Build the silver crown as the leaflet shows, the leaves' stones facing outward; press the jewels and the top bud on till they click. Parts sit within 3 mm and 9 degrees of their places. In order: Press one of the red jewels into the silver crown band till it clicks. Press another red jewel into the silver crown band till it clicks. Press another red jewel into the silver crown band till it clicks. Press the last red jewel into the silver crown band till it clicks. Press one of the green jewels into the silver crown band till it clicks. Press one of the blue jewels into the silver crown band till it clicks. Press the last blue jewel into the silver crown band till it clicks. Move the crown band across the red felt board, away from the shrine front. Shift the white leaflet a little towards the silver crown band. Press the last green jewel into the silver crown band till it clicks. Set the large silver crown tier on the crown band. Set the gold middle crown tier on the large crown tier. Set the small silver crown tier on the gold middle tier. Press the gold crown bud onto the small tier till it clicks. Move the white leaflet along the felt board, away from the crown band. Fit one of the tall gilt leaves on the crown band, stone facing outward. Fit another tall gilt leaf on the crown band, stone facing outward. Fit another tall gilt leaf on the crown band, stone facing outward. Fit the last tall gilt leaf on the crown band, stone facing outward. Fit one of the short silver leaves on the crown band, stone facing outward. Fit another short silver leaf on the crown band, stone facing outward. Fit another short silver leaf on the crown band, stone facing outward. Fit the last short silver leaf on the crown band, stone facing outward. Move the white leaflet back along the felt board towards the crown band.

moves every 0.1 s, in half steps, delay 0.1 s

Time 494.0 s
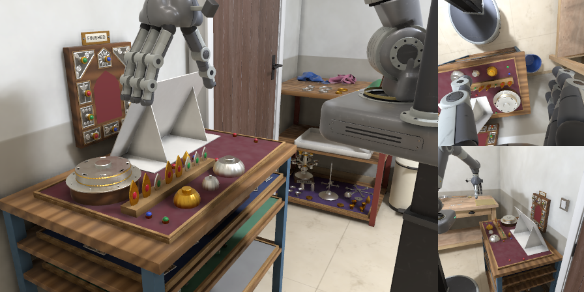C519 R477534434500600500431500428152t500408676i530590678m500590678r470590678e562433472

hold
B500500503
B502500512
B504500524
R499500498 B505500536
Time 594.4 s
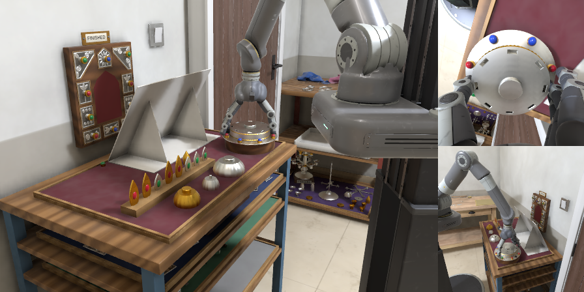C519 R528601583501600500401501510139t500417677i530596676m500579679r470595676e559453531

hold
R500492500500500500500
hold
hold
hold
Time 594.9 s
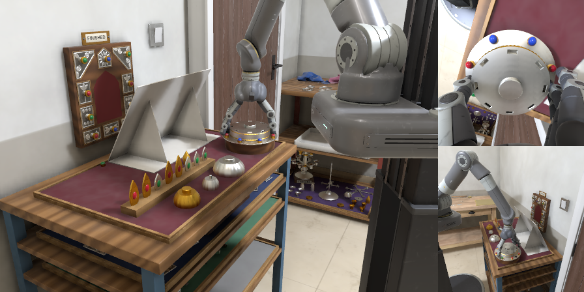C519 R528601583501600500401501510139t500417677i530596676m500579679r470595676e559453531

hold
R501502497t500515503m500475503
R500508496501500502500t500501500i500501500m500500501
R502510495t500499500i500499500m500501500
Rt500497500i500499500m500502500
Rt500496501m500502501
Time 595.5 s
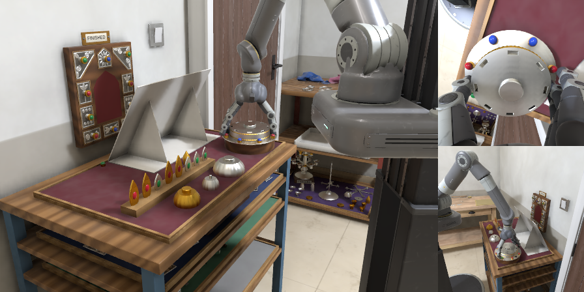C519 R528602583500600501401500510144t500415676i530597675m500582678r470595676e559454532

Rt500495501i500506497m500508500r500509496
Rt500493500i500514492r500517491
Rt500494499i500523486r500520488
Rt500496499i500519487m500502500r500519487
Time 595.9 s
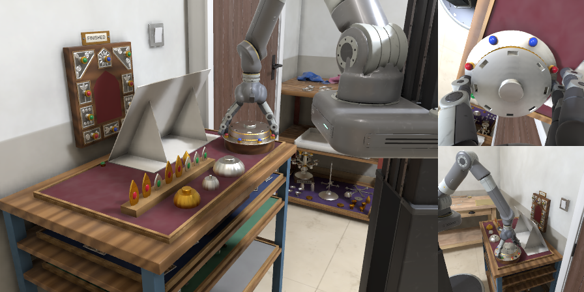C519 R528602582500600501401500510152t500408676i530606670m500590678r470606671e559454532

Rt500498499i500512490r500513490
Ri500505496r500508493
Rr500504497
R500500500t500501500m500499500r500503497
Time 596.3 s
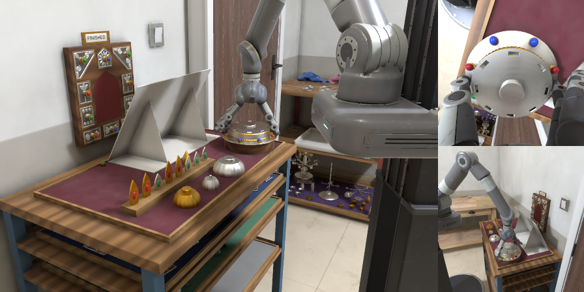C519 R528603582500600500401500510152t500405675i530619662m500592678r470620661e559454532

Ri500505496r500505496
Rt500501501
Rt500501501m500499500
Rt500502501
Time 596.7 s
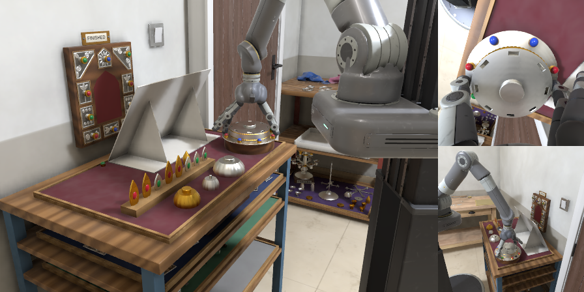C519 R528603582500600500401500510152t500405675i530624658m500591678r470624657e559454532

Rt500503501
hold
R501500502
Rt500499499
hold
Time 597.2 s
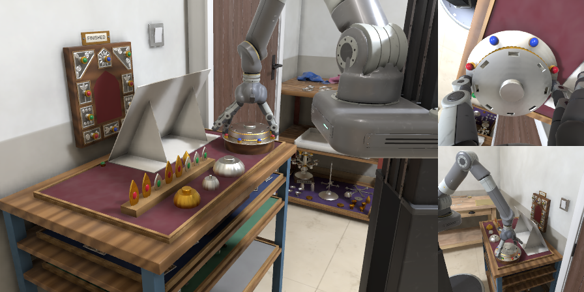C519 R528603582500600500401500510152t500408676i530625657m500590678r470625657e559454532

hold
R499476498
R499452498
R500438500
R500438500
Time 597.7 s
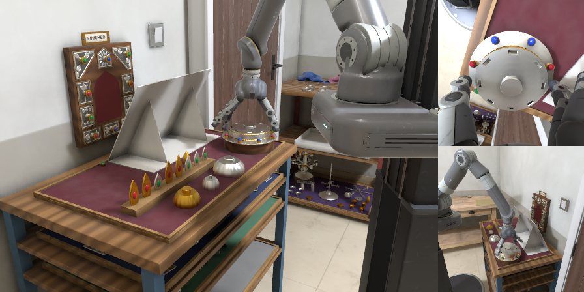C519 R528597582500600501401500510152t500407676i530625657m500590678r470625657e560451529

R498448501
R500462500
R500480500
hold
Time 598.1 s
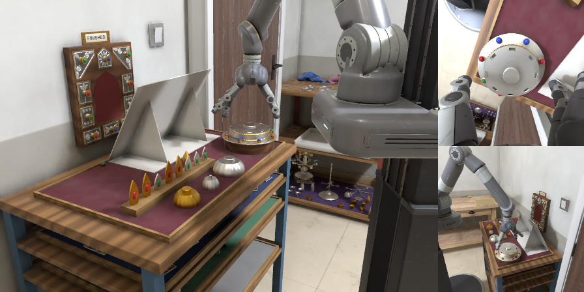C519 R528586582500600501401500510152t500407675i530625657m500590678r470625657e563445523

hold
hold
Ri500495504r500495504
Ri500485512r500485512
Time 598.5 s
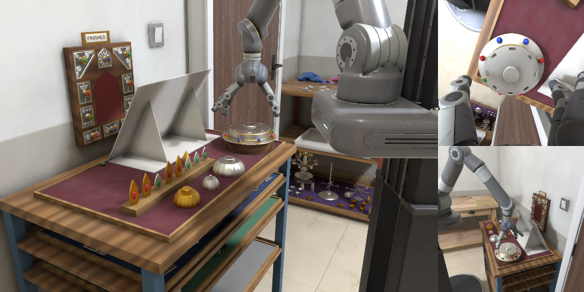C519 R528585582500600500401500510152t500407675i530625657m500590678r470625657e563445523

Ri500475517r500474517
Ri500473516r500473516
Ri500479510r500479510
Ri500489505
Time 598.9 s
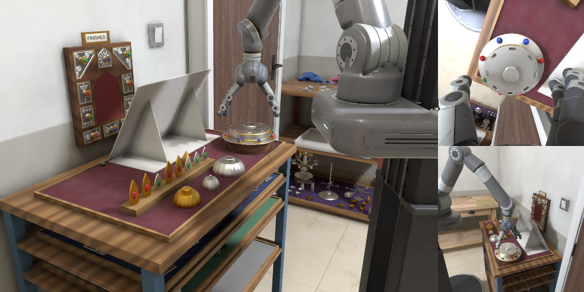C519 R528585582500600500401500510152t500407675i530602673m500590678r470601673e563445523

hold
Rr500499501
R500496500t500505500i500495500m500496500r500494500
R499478498t500513500i500487500m500488500r500487500
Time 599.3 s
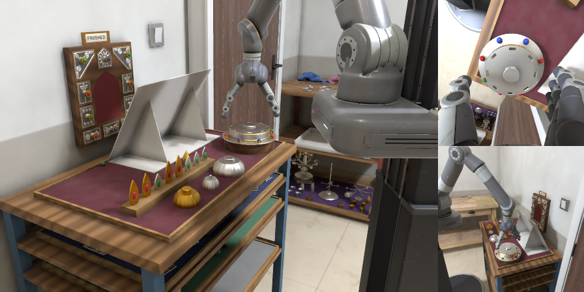C519 R528585582500600500401500510152t500407675i530591678m500590678r470591678e563445523

R497458493499502503500t500513500m500488500r500488500
R490450485500506504500t500511500i500489500m500489500r500488500
R485452478500508504500t500508500i500489500m500489500r500488500
R482456476500510504500t500506500i500488500m500489500r500488500
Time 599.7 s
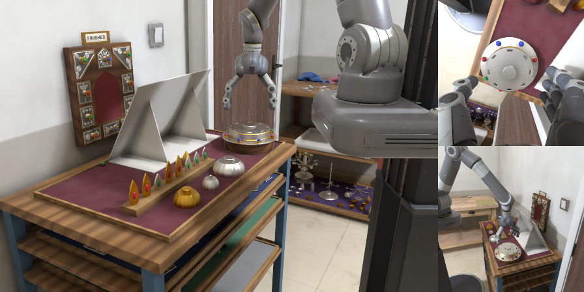C519 R526576580498600501401498513130t500422676i530576678m500575678r470574678e565441518

R480458472501512506500t500506500i500489500m500489500r500488500
R478458468501512506500t500507500i500489500m500489500r500488500
R476458469501512506500t500508500i500488500m500489500r500488500
R471460472502510508500t500509500i500488500m500489500r500488500
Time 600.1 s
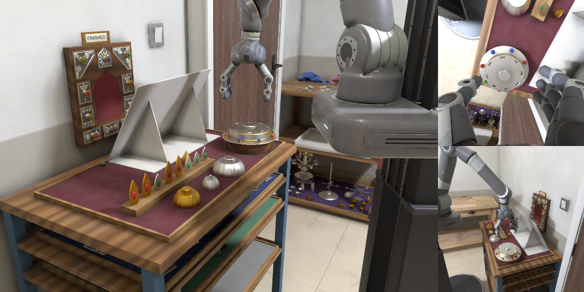C519 R522567574493600502403493522109t500429676i530561678m500561678r470559678e566436509

R468462475502510508500t500509500i500488500m500489500r500488500
R466464479501510506500t500510500i500488500m500488500r500488500
R459466484501510506500t500510499i500488500m500488500r500488500
R455468490501510506500t500511499i500488500m500488500r500488500
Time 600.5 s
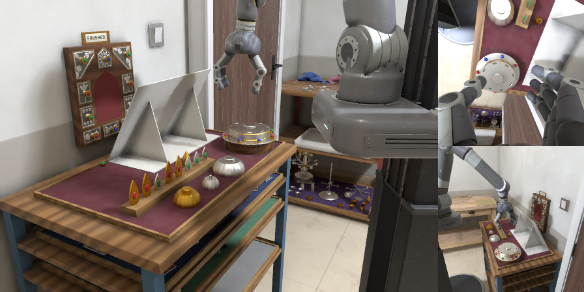C519 R515559569489599504405488529089t500437676i530549678m500549678r470547678e568432500

R455470493501510506500t500511500i500488500m500488500r500488500
R452474496500508504500t500512500i500489500m500488500r500495500
R450476502502506504500t500512500i500495500m500494500r500495500
R449478504502506504500t500512500i500496500m500495500r500497500
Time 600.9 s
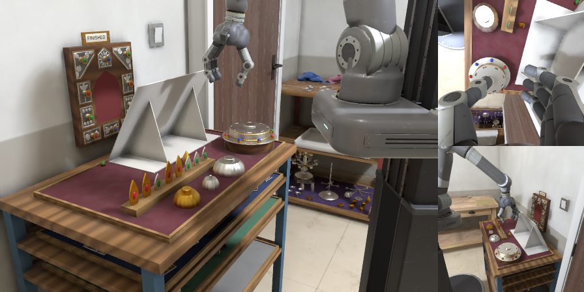C519 R505552567485599506408484536062t500450676i530534678m500535678r470534678e566431497

R451478504502506504500t500512500
R451478504503506505500t500501500r500499500
R449478504503508505500t500507499i500495499m500496499r500495499
R448476503502508504500t500504500i500499500m500500499r500499500
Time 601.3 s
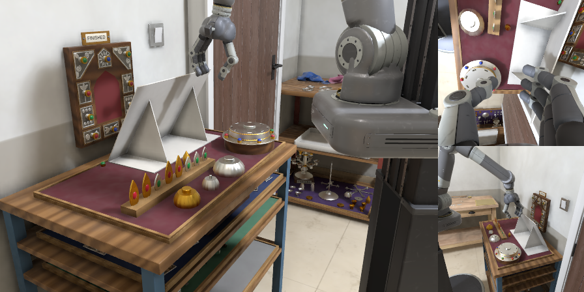C519 R492547568482598509411480541046t500461676i530531678m500530678r470531678e563432498

R448478503502506504500t500505500i500501500m500501500
R449480504503506505500t500502500i500501500m500501500r500501500
R449480504503506505500t500510498i500496499m500495499r500496499
R447486505503506505500t500502500i500501500m500501500r500501500
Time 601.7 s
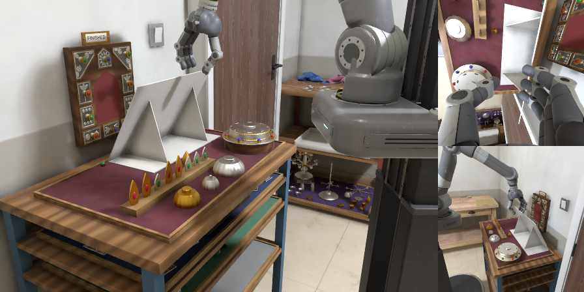C519 R480542569480597511414477545041t500465676i530530678m500530678r470529678e559433499

R449496504502508504500e484512517
R464514504502506504500m500503501e486512518
R481528502
R493522499
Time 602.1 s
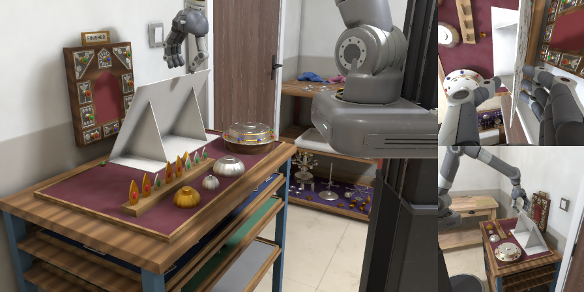C519 R471543570478597513416475549039t500468676i530530678m500530678r470530678e555436502

hold
hold
hold
hold
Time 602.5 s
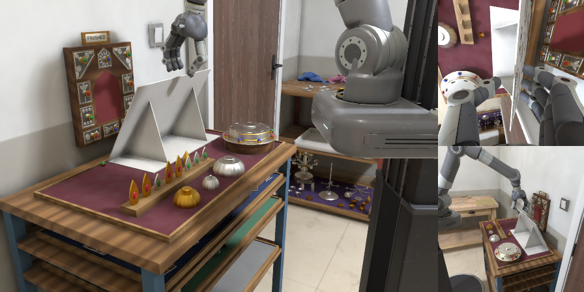C519 R470545570478597513416474548040t500468676i530530678m500531678r470530678e554436503

R494512505
R485524511
R484530512
R485526510
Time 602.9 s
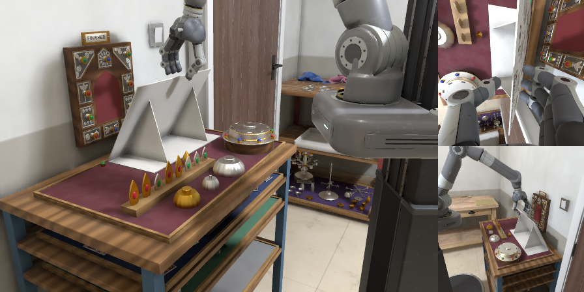C519 R468548571478597513416474548040t500468676i530531678m500531678r470530678e552438505

R489522505
R491520504
R492516506
R494510505
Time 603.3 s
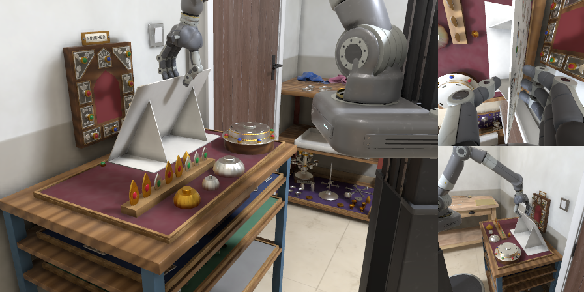C519 R466553573478597513416474548040t500468676i530531678m500531678r470530678e549441508

R496506502
R499502498
hold
hold
Rt500504500i500496500m500495500r500497500
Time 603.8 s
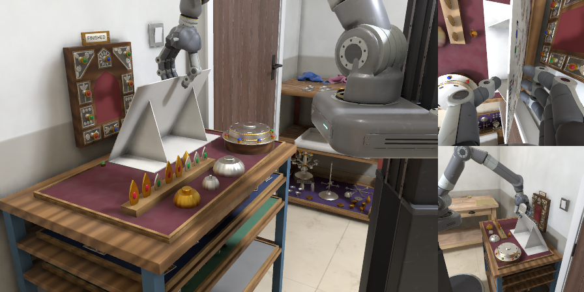C519 R465554573478597513416474548040t500468676i530531678m500531678r470530678e548441509

Ri500495500r500496500
Rt500505500m500495500r500496500
Rt500505500i500495500m500495500r500496500
Rt500504500i500495500m500495500r500496500
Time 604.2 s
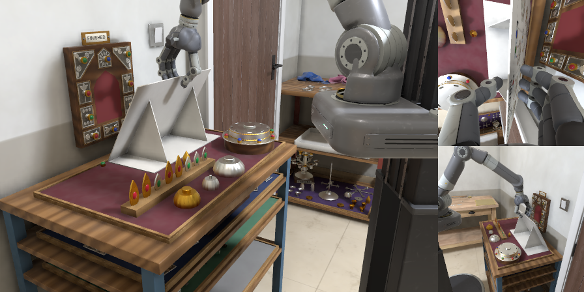C519 R465554573478597513416474548031t500472676i530526678m500526678r470526678e548441509

Rt500504500i500495500m500495500r500496500
Rt500504500i500495500m500494500r500496500
Rt500504500i500495500m500495500r500496500
Rt500504500i500495500m500494500r500496500
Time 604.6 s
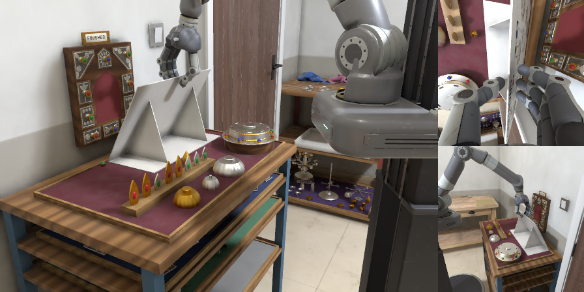C519 R465554573478597513416474548021t500476676i530521678m500520678r470522678e548441509

Rt500504500i500495500m500494500r500496500
Rt500504500i500495500m500494500r500496500
Rt500504500i500495500m500494499r500496500
Rt500504500i500495500m500494499r500496500
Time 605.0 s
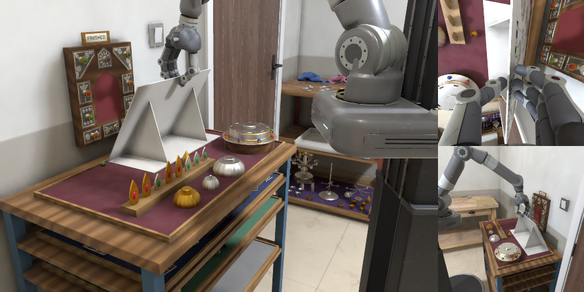C519 R465554573478597513416474548008t500481676i530514678m500513678r470517678e548441509

Rt500504500i500495500m500495500r500496500
Rt500504500i500495500m500501500r500496500
Rt500504500i500496500m500501500r500496500
Rt500499500i500500499r500496500
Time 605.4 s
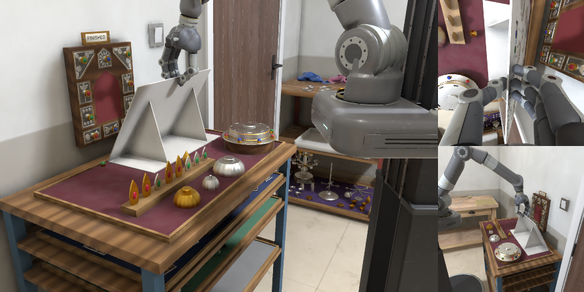C519 R465554573477597513416474548003t500485676i530510679m500511678r470512678e548441509

Ri500500499r500496500
Rt500501500i500498499m500499500r500501500
Rt500507498i500495499m500497499r500498499
Rt500512496i500492498m500494498r500496498
Rt500514494i500491497m500492497r500493497
hold
Ri500491496
hold
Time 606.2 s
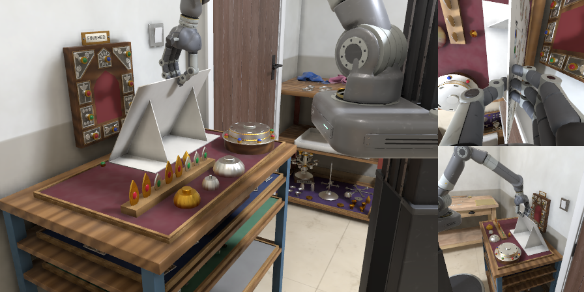C519 R465554573477597513417474548000t500487675i530509678m500509678r470510677e548441509

hold
R483492510498500496500
R465482519497500495500
R453478527497500493500
R449478529497500493500
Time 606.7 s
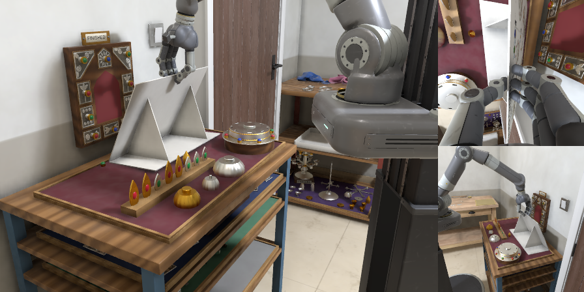C519 R461552575479597512416476549000t500487675i530508678m500509678r470510677e546443511

R448480531497500493500
R448480531497500493500
R453472527497500495500
R465460523498500496500
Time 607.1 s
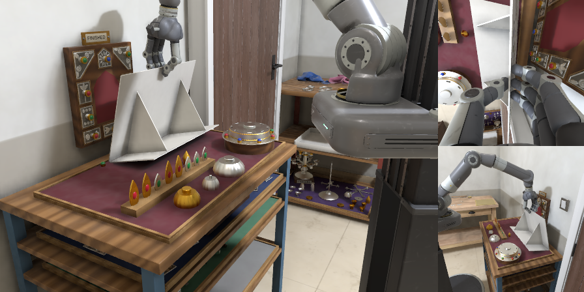C519 R450548582485598509415482550000t500487675i530508678m500509678r470510677e535453517

R490450525
R508454527
R519484535
R521516539
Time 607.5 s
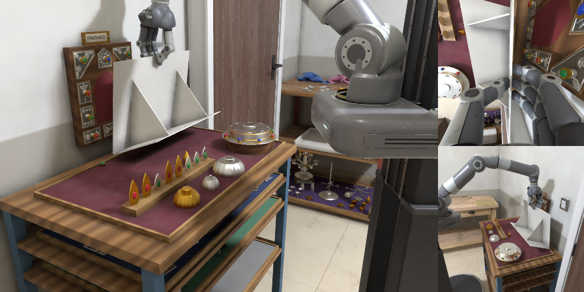C519 R446539587487599508415484550000t500488675i530508678m500509678r470510677e531458519

R515532526
R506532508
R501518497
hold
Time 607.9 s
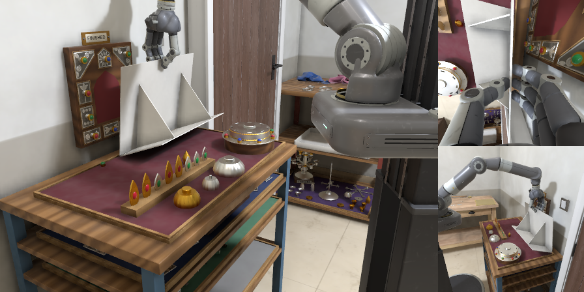C519 R450544593486599508415484550000t500488675i530508678m500509678r470510677e532460523

hold
hold
hold
hold
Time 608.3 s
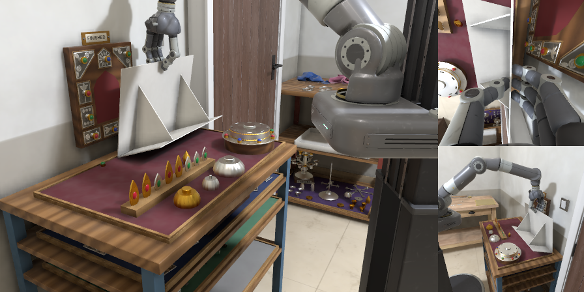C519 R450545593486599508415484550000t500488675i530508678m500509678r470510677e532460523

R510510493
R523520487501500502500
R535518481502500504500
R542518476503500505500
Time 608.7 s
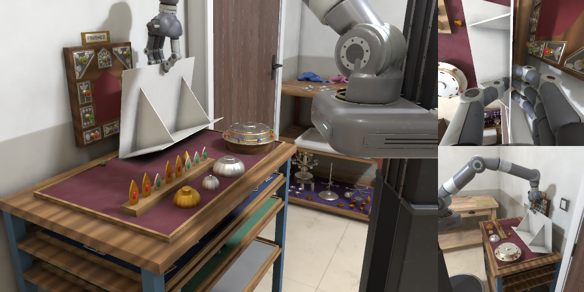C519 R452547592486599509415483550000t500488675i530508678m500509678r470510677e534458521

R542522476503500505500
R543524473502500504500
R541528474502500504500
R539530475502500504500
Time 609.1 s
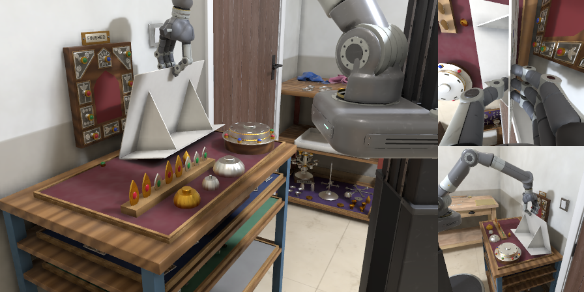C519 R461549587481598511416478549000t500487675i530508678m500509678r470510677e543448516

R534530477502498504500
R526526481
R515520489500500500500
hold
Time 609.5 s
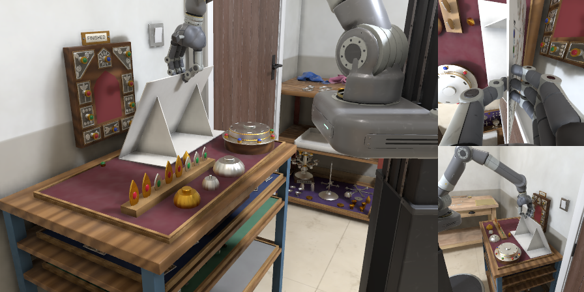C519 R469554582478597513416474548000t500486675i530508677m500509678r470510677e549443513

hold
hold
R496506500t500506498i500496499m500497499r500497499
R496502500t500500501i500499500m500499500r500499500
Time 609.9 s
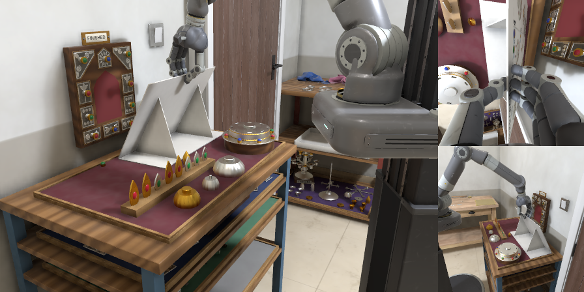C519 R470554582477596513417474549000t500486675i530507677m500509678r470510677e550443512

Rt500499500i500502500m500502500r500502500
Rt500498499i500503500m500503500r500503500
R499504498t500497499i500504500m500505500r500505500
Rt500492499i500511500m500510500r500508500
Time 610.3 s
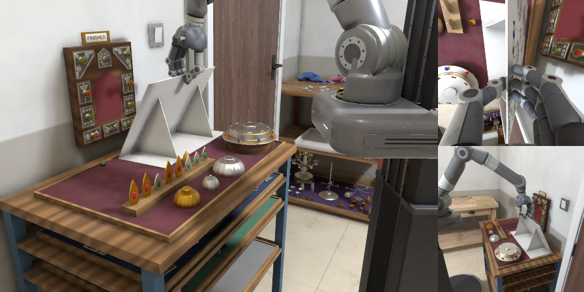C519 R470554582478597513417474549003t500484676i530509677m500510678r470511677e549443512

R502498499t500483499i500517500m500516500r500515500
R506486495t500483499
R514472491t500490500i500510500
R519458489t500499501i500504501r500504501e525482483
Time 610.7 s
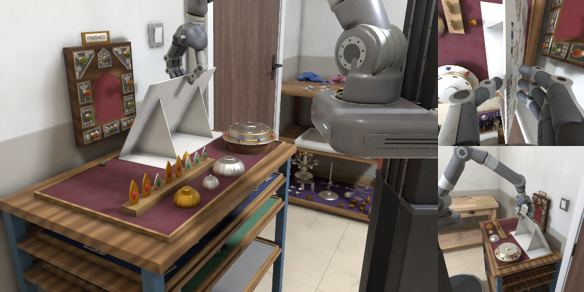C519 R470552581478597513416474549034t500468675i530525677m500525678r470525677e550442511

R520450491
R513454494m500501500
R505464496
R499480498
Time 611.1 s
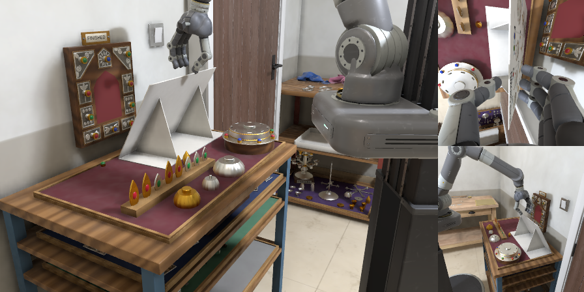C519 R474543579478597513417474549035t500469676i530528678m500527678r470528678e555438507

hold
R501500502
hold
Ri500501500r500501500
Rt500493503i500513503m500508503r500512503
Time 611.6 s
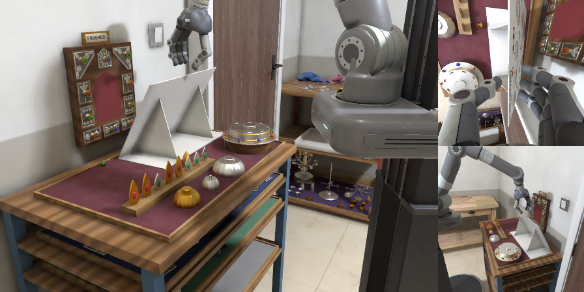C519 R474541579478597513416474549035t500469676i530528678m500528678r470528678e555438506

Rt500473506i500538505m500527505r500538505
Rt500454504i500569494m500545503r500569495
Rt500448498i500577479m500546498r500578479
Rt500460494i500558475m500538495r500557475
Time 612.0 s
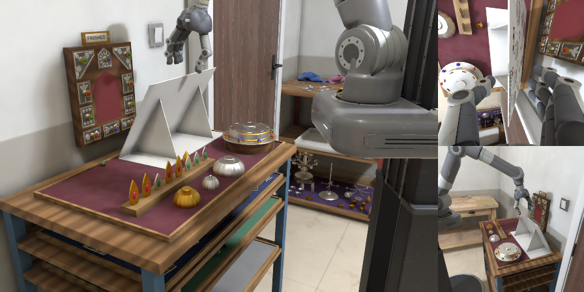C519 R474541579478597513416474549082t500447682i530565683m500553683r470565684e555438506

hold
Ri500512490r500512490
hold
R499498498t500501499m500497500
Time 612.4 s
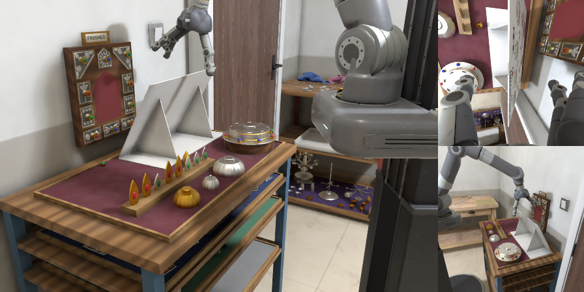C519 R474541579478597513416474549152t500410677i530622659m500590678r470622659e555438506

R491482495500494500500t500510500m500488500
R481466487500484500500t500511499
R458476473501468497500t500510499m500490499
R435498460502452495500t500508499m500490499
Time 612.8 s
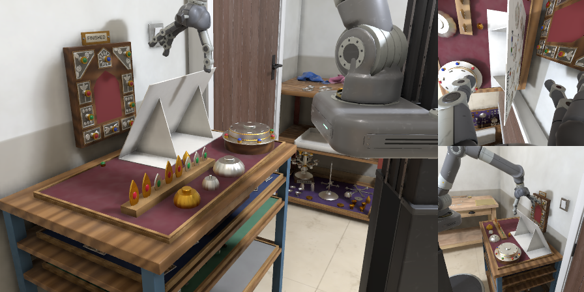C519 R472538578477597512415474545144t500415677i530624657m500582679r470624657e556437506

R422516453501444493500t500507500m500489500
R421522451504442494500t500506500m500489500
R424524452505442496500t500507500m500488500
R424524452505444496500t500507500m500489500
